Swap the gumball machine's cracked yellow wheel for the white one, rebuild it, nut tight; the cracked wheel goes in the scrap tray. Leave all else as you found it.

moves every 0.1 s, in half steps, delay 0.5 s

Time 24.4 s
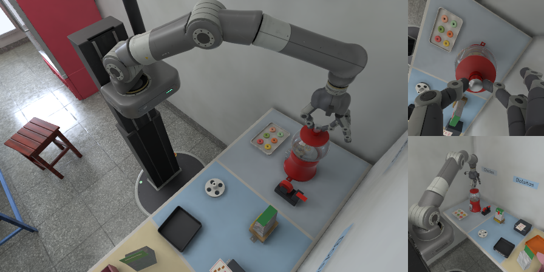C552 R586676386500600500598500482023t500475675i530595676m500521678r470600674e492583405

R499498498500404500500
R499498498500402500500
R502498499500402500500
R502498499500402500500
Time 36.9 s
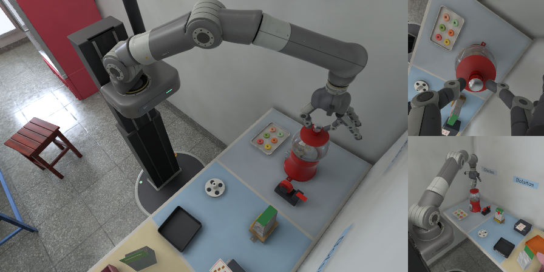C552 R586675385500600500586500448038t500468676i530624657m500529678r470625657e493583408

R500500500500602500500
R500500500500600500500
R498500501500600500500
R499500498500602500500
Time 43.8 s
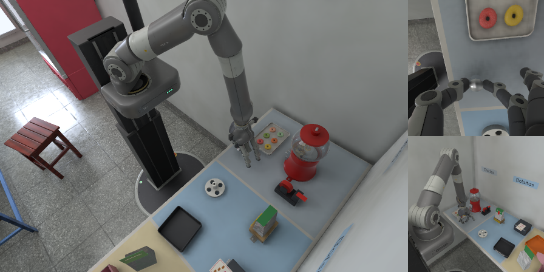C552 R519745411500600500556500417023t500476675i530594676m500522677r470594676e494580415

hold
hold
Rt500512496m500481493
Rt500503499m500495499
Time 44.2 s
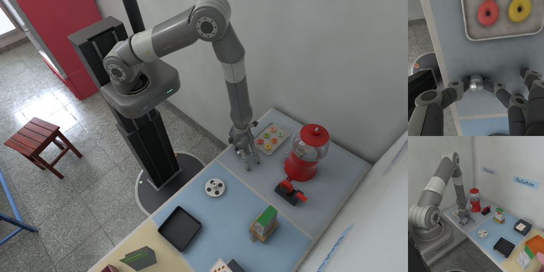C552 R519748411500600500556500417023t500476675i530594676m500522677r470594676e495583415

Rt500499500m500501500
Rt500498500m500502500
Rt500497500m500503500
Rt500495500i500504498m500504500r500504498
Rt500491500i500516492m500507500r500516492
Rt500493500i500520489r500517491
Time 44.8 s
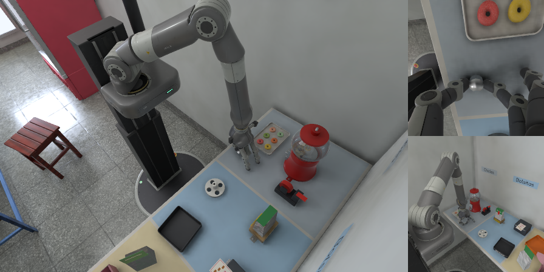C552 R519748411500600500556500417027t500475676i530594676m500524678r470594676e495583415

Ri500519488r500516490
Ri500514490r500514490
R500494500i500511491r500513490
R500474500
R502452499502506496500i500503497r500505496
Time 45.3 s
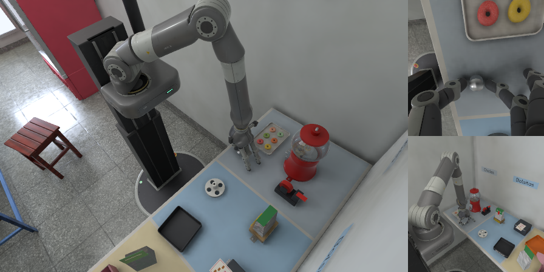C552 R519748411500600500556500417040t500467676i530608670m500531678r470607670e495583415

R509432495502516487500i500504496
R522420489503524482500r500501499
R543408482503528482500
R556402479504528480500i500503497
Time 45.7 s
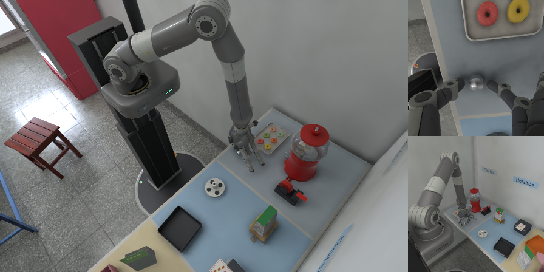C552 R520745411500600500556500417044t500465676i530621660m500532678r470622659e494581416

R562402474504528480500r500502498
R562402474504528480500r500503497
R565402474505530478500i500503497
R565404474503530476500
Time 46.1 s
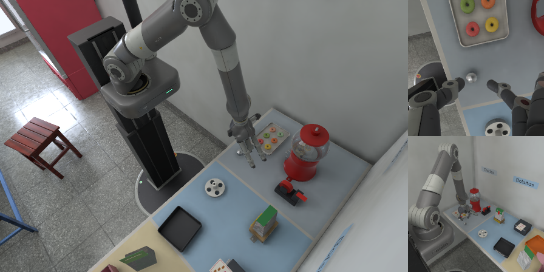C552 R525728408512599500542495409044t500465676i530621660m500532678r470623659e484566414

R565404474503530476500i500503497
R565404474505530478500i500503497
R566404476503530479500i500503497
R566410476503528479500i500507494
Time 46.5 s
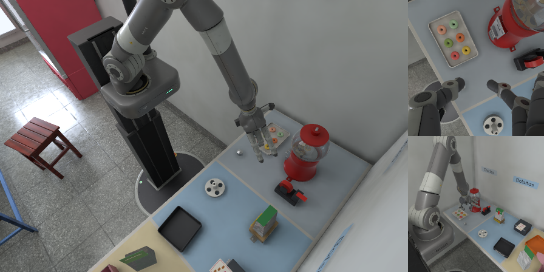C552 R539706402528596499519493402044t500465676i530620661m500532678r470622659e471554413

R567424477503528479500
R560448478503528479500
R544480484501522483500i500503497
R525504492500516487500
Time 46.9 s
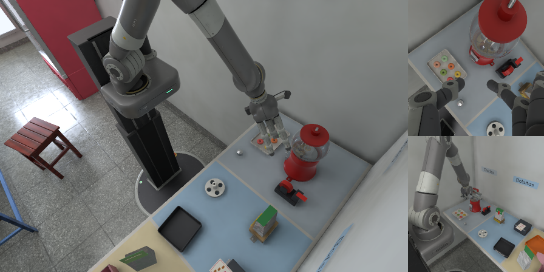C552 R554684396543590493495494400044t500465676i530617663m500532678r470622659e463547419

hold
R500502500500502497500
hold
hold
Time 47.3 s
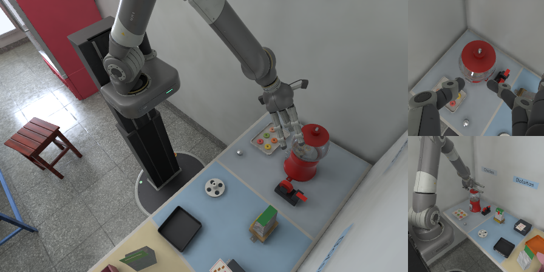C552 R566673392553584485475499403044t500465676i530624657m500532678r470622659e463546424

Rt500499500m500501500
Rt500488504i500494505m500511503r500497502
Rt500468506i500482513m500528505r500485510
Rt500456503i500472518m500548502r500476515
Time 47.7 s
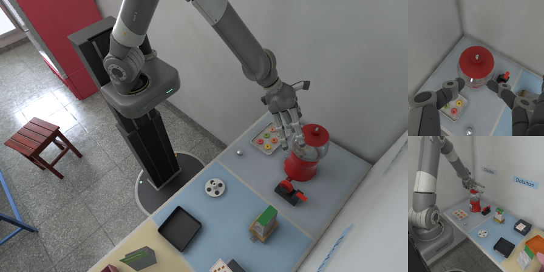C552 R568673391555582483471500404044t500465676i530625657m500532678r470622659e464546424

Rt500453497i500472516m500546497r500480511
Rt500469496m500531495
Rt500483496m500514496
Rt500491496r500496500
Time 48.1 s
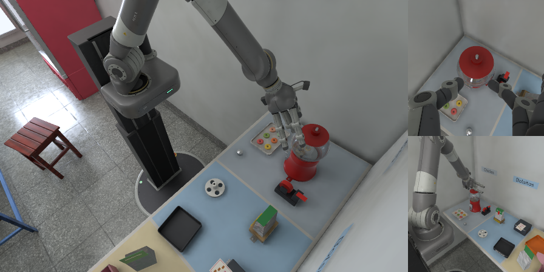C552 R568673391555582483471500404065t500455679i530618662m500544681r470615665e464546424

Rt500496498
R504508499r500497501
R515528495
R525548492
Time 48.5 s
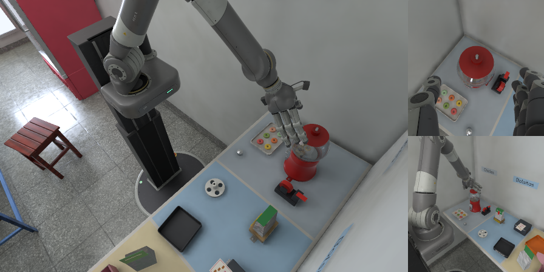C552 R568673391555582483471500404152t500411678i530592677m500589679r470594677e464546424

R535566489
R541576486
R542574488
R541566489
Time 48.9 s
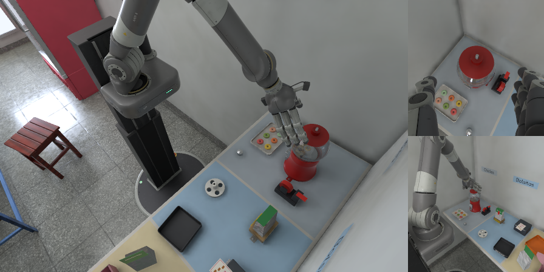C552 R569676391555582483471500404152t500407676i530591678m500590678r470591678e466548423

R535554489
R531544490
R523534493
R516526497
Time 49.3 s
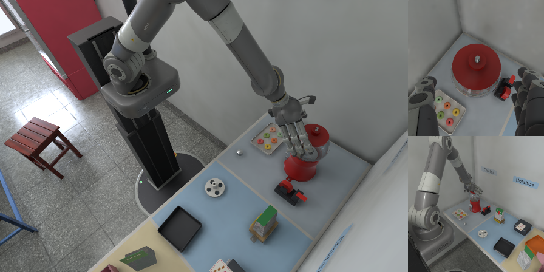C552 R578692388555582483471500404152t500407676i530591678m500590678r470591678e479560418

R509512498
R502502499
hold
hold
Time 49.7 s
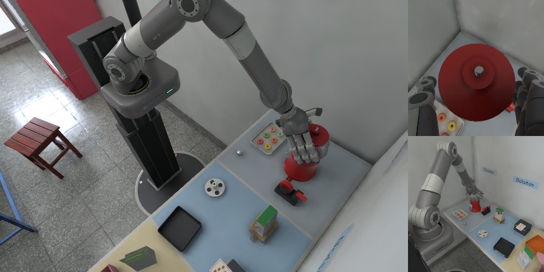C552 R585702386555582483471500404152t500407676i530591678m500590678r470591678e486569415

Rt500506500i500493500m500495500r500493500
Rt500512500i500487500m500488500r500487500
Rt500511500i500488500m500489500r500488500
Rt500510499i500495500m500490499r500495500
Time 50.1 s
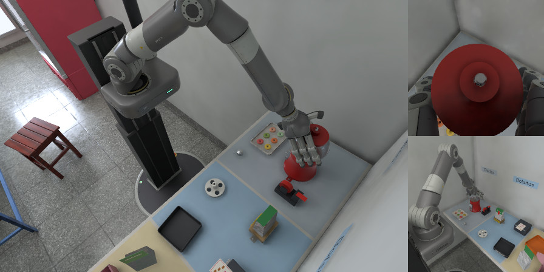C552 R586704386555582483471500404152t500407676i530591678m500590678r470591678e487571414

Rt500497500i500496500m500503500r500496500
Rt500501502i500499501m500497502r500498501
Rt500508503i500495501m500493502r500495501
Rt500517505i500493502m500489503r500493502
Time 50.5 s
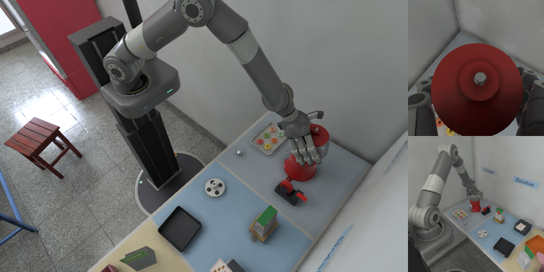C552 R586704386555582483471500404142t500416676i530579678m500581678r470579678e487571414

R500494500t500516504
R500478500t500517503i500493501m500488502r500490501
R500454500t500516502m500487502
R500424500t500515502
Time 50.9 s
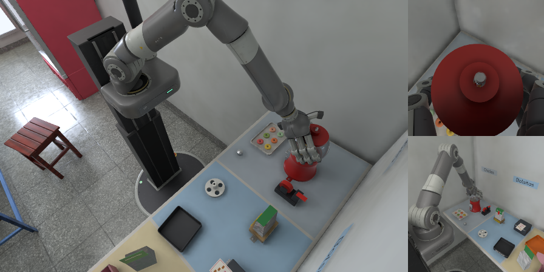C552 R586704386555582483471500404142t500416677i530576679m500581678r470576679e487571414

R497404500
R497394500
R499390498e457448526
R500388500e455452525
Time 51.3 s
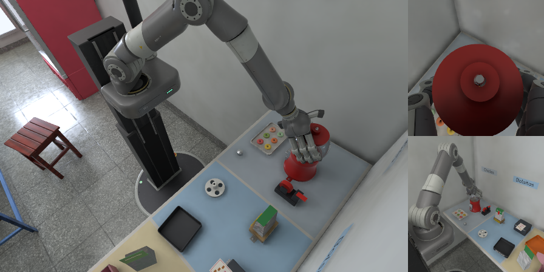C552 R586699386555582484471500404140t500418677i530573679m500581678r470575679e485568416

R497394500500502500500e458458528
R491406502500506500500e462464535
R477428504498508501500
R446470507498508501500
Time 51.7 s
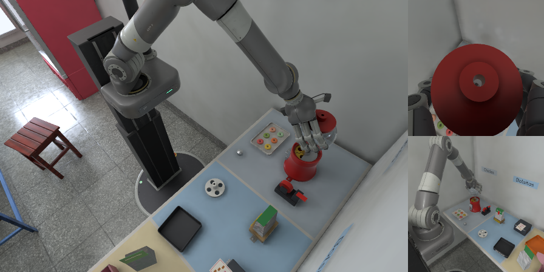C552 R586677386555582484471500404140t500417676i530573679m500580678r470574678e476556422

R416510509500506500500
R397542509500504500500
R393562510500504500500
R394578509
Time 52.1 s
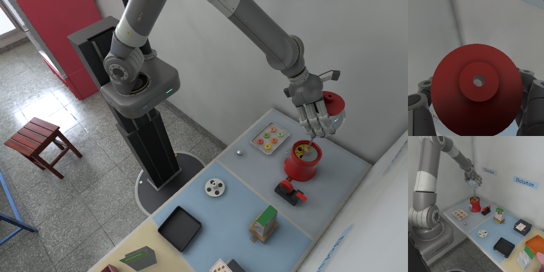C552 R583658386555582481468500405140t500417676i530573679m500580678r470574678e468548429

R400586506501502502500
R408592500501504502500
R420600492501504502500
R442612484e552546437
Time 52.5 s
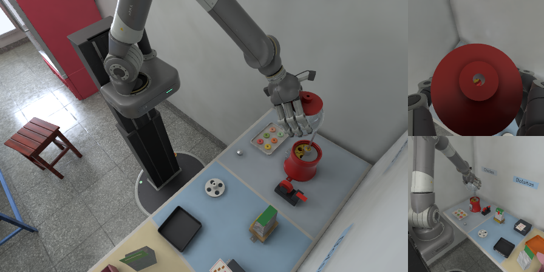C552 R562665389554581479464500407140t500417676i530573679m500580678r470574678e458542430

R461620478501502502500e572566436
R475624480500504500500
R483626483
R490624488500502500500
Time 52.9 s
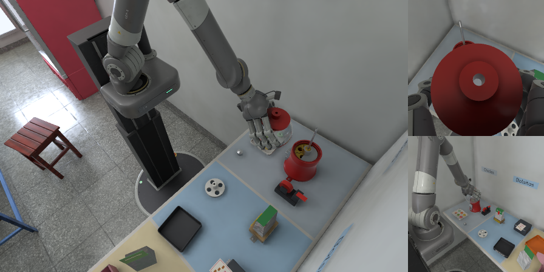C552 R542686389553582478462500408140t500417676i530573679m500580678r470574678e459544419

R494612492
R496588495
R497562500
R498540501
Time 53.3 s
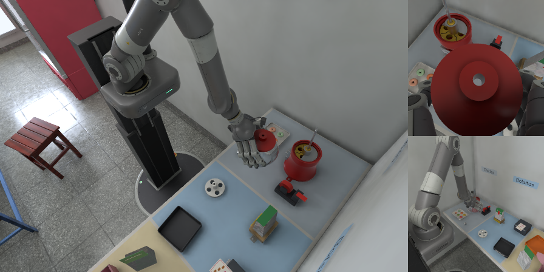C552 R536714385553582477460500408140t500417676i530573679m500580678r470574678e476561405

R500524500e515524503
Rt500517503i500496500m500489502r500492501e508510506
R500500500
hold
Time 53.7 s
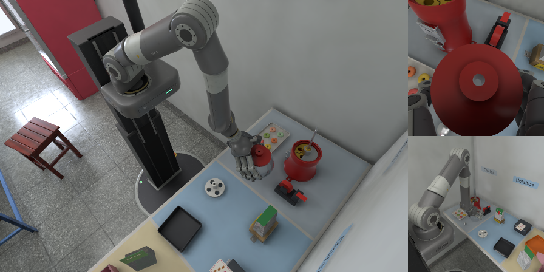C552 R535734384553582477459500409140t500417676i530573679m500580678r470574678e486580397

R499498498
R499500498t500510503i500497501m500492502r500494501
Rt500502500i500499500m500498500r500499500
Rt500499500i500501500m500501500r500501500
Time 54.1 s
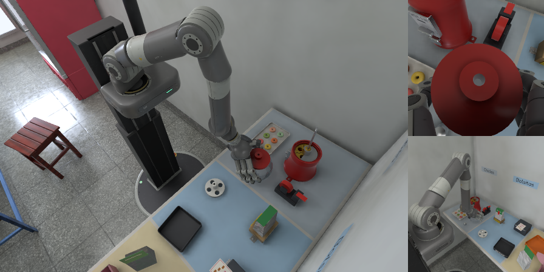C552 R535738384553582477459500409140t500418676i530573679m500581678r470575678e488583397

Rt500498500i500503500m500503500r500503500
Rt500497500i500504500m500504500r500504500
Rt500496500i500507500m500505500r500507500
Rt500494501i500513500m500506501r500512500
Ri500512500m500505501
Rt500496500r500506500
hold
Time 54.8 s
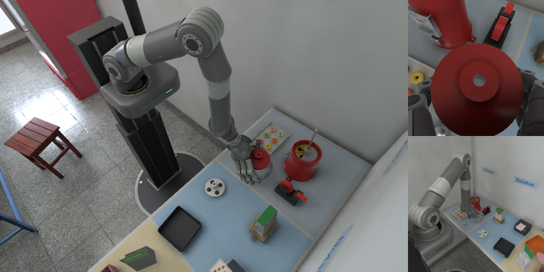C552 R535738383553582477459500409146t500415676i530576679m500584678r470578678e488583396

R498494501
R493476504
R485456507
R478440508
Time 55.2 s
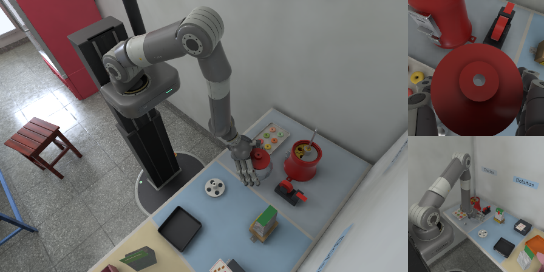C552 R535738383553582477460500409152t500408676i530590678m500591678r470590678e488583397

R477426509
R475414511
R475412511
R479424510
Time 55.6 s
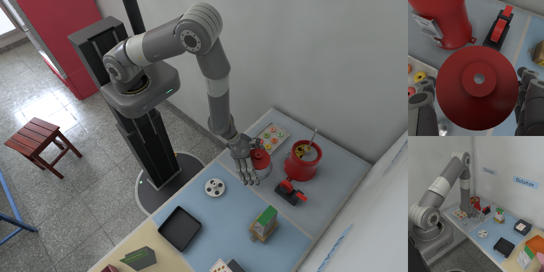C552 R533733384553582477460500409152t500407676i530590679m500591678r470591678e486578398

R485444507
R494472502
R500492500
hold
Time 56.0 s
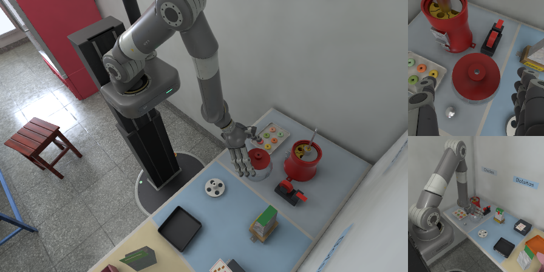C552 R528715387553582477459500409152t500407676i530590679m500591678r470591678e474561403

hold
Ri500501499r500501500
Ri500508496r500508497
Ri500517491r500519490
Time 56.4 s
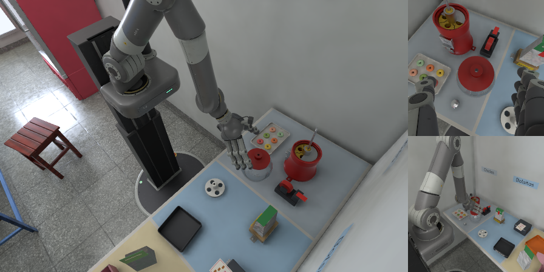C552 R526707388553582477459500409152t500407676i530590679m500591678r470591678e468554406

Ri500522488r500524486
Ri500525484r500518489
Ri500519487r500516489
Ri500512490r500511491
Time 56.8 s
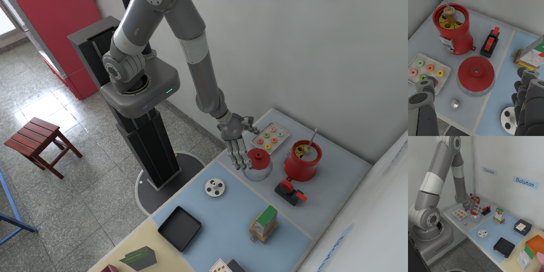C552 R526707388553582477460500409152t500407676i530592678m500591678r470593677e468554406

hold
hold
R503490500499500498500t500506500m500494500
R507482499497498497500t500512500m500488500
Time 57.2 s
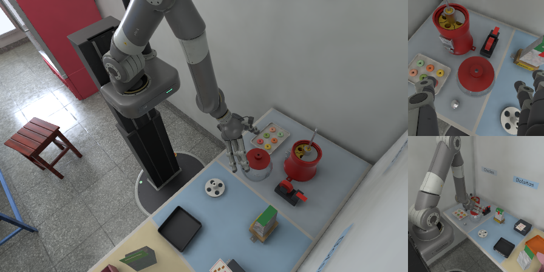C552 R526707388553582477459500409152t500407676i530619662m500591678r470617663e468554406

R517478501496496498500t500511500
R527480504496496498500t500510499m500490499e499492524
R541482502496496498500t500508499m500490499e505496525
R551486504497496497500t500507500m500489500e511502519
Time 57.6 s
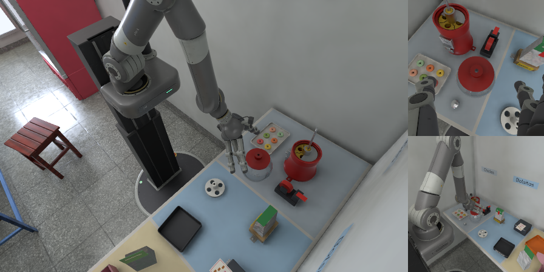C552 R526706387553581476459500409152t500408676i530624657m500589679r470624657e468554407

R555492503497498497500t500506500m500488500e517508517
R561496503496498498500t500507500m500488500
R564496504496496498500t500507500m500488500
R562498505497496497500t500508500m500488500
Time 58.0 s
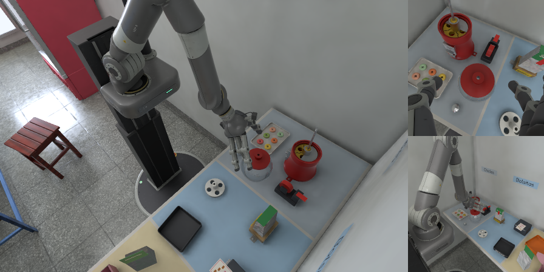C552 R532702388555580476462498407129t500422676i530624657m500574678r470624657e467552411

R561498503497496497500t500508500m500488500
R561498503496496498500t500509500m500488500
R562500505496496498500t500509500m500488500
R564502504497498497500t500510500m500488500
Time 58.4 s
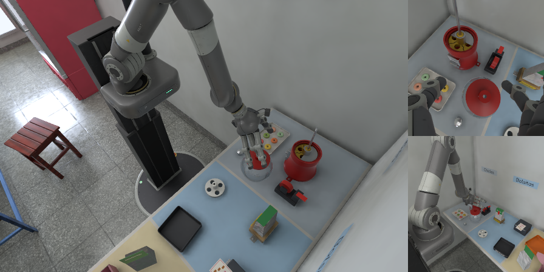C552 R546701388557578475465496407107t500430676i530624657m500560678r470624657e472554414

R561506501497498497500t500510500m500490500
R557508499495496497500t500510500m500495500
R551512498495496497500t500509500m500497500
R544516496496496495500t500511500
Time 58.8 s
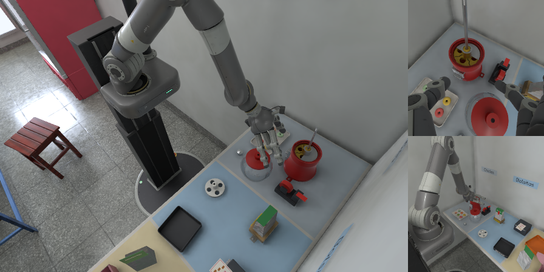C552 R559700389559577475467494406084t500438676i530624657m500546678r470624657e477558417

R536520496497496497500t500512500
R526522494t500501499m500497499
R522524495t500505499i500498502m500489498r500497503
R522524495t500501500i500500501m500499500r500501500
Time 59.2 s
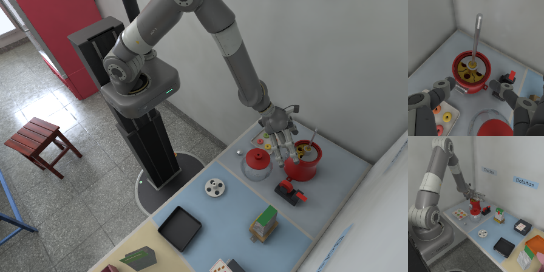C552 R572702389561575474469492405065t500449676i530624657m500537678r470624657e484564420

R520520493t500508499i500498502m500493499r500498502
R516516494t500505500i500501500m500505501r500501499
R512512495
R510512497r500504496
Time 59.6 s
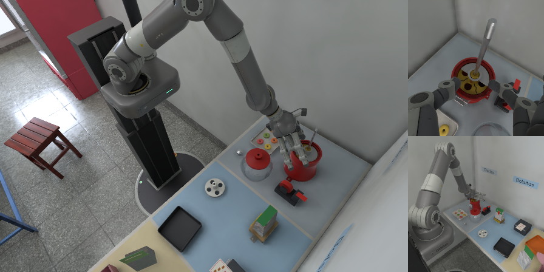C552 R579707388562574474471491405054t500456676i530624657m500533677r470624657e488570419

R510512497
R509510498
Rm500501500
Rr500504496
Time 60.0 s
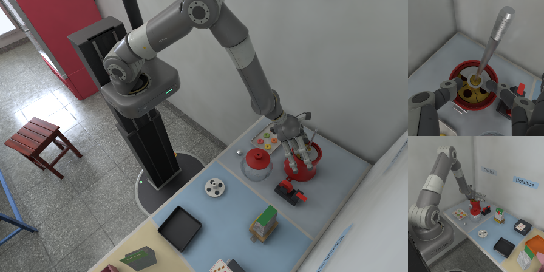C552 R583711386562574474471491405047t500462676i530624657m500533678r470622660e491575418

hold
hold
Rt500504500m500496500r500503497
Rt500512500m500488500
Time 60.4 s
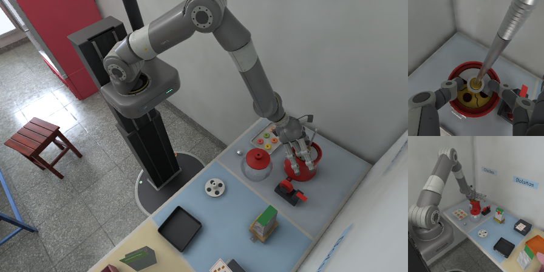C552 R585713386562574474471491405049t500463676i530625657m500535678r470622659e493577417

Rm500488500
Rt500504500m500497500r500503497
Rt500504499i500498502m500494498r500502498
Rt500508497i500494505m500486495r500499501
Rt500514495i500493506m500478492r500496504
Ri500493506m500480493r500493505
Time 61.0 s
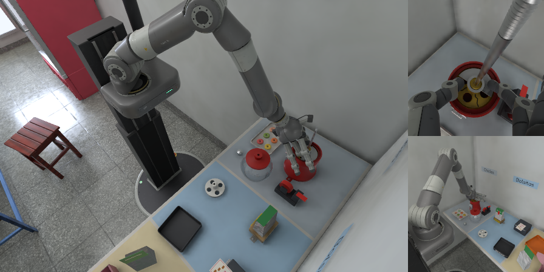C552 R585713386562574474471491405037t500468676i530625657m500529678r470621660e493577417

R500496500t500514496i500492506m500480493r500492506
R500482500i500492506r500492506
R500462500i500492506r500492505
R500434500i500492505r500494504
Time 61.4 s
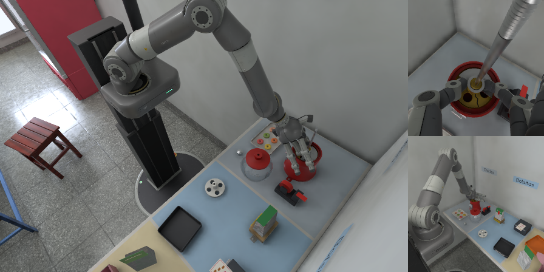C552 R585713386562574474471491405029t500472675i530621660m500524677r470620662e493577417

R500414500
R499404498i500497502r500495503
R499400498i500496502r500496502
R500398500
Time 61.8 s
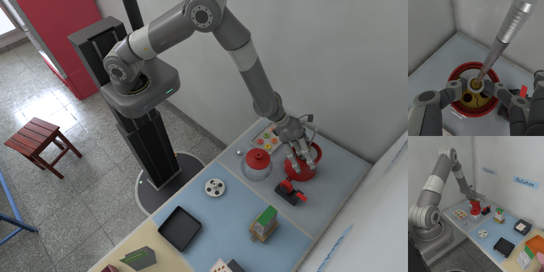C552 R585711386562574474471492405028t500473675i530612667m500524677r470611668e491574418

R500400500i500497501r500498501
R500406500i500497502r500497501
R495418497500502500500i500496502
R473448481500506500500r500497501
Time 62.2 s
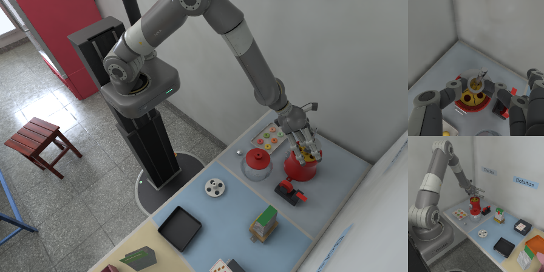C552 R585692386562574474471492405028t500473675i530606671m500524677r470604672e482561423

R447482466500510500500i500498500r500496502
R423512450499512498500i500498500r500496502
R404532440500512500500i500497501
R396544436500510500500e469488445
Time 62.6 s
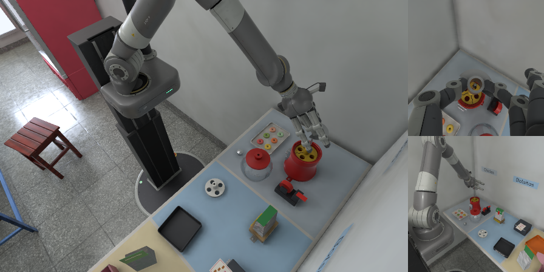C552 R584671386562574474471492405028t500473675i530602674m500524677r470600674e472552430

R395546435500510500500e473492444
R397548438500512500500e475496440
R397548435500512500500
R396550436501512502500
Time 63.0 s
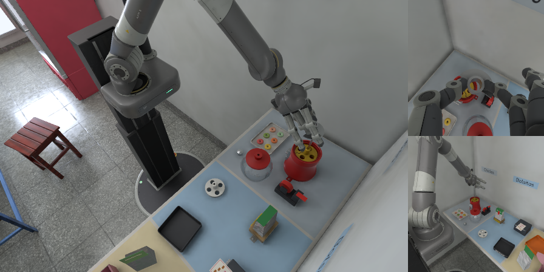C552 R571669378560574469464491407028t500473675i530597675m500524677r470596676e465547425

R399554437501514502500
R405566441498514501500
R413578448498514501500
R424594454500514500500
